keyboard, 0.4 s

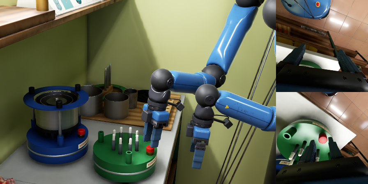R 73 594 1071, -11 99 -6, 51 0 -86, 38. L 225 619 1021, -6 100 0, -8 0 -100, 94. Base. Camera 719, 2 36 93, 100 -5 0

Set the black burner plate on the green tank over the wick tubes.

R> d13 r26 w71 k1 e6 j2
